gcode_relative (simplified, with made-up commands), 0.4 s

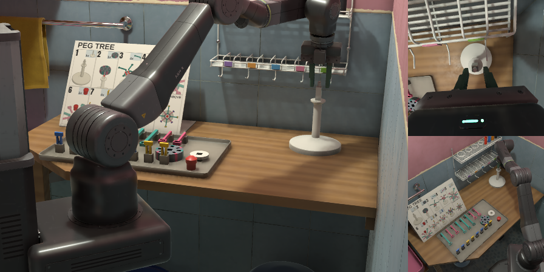R 786 203 204, 14 15 -98, 73 -69 0, 34. Base. Camera -300 -1207 609, 43 85 -31, 90 -45 1

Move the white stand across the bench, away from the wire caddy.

G91 G1 X3.6 Y5.5 Z-33.2 A0.0 B-0.4 C0.0 S6.9
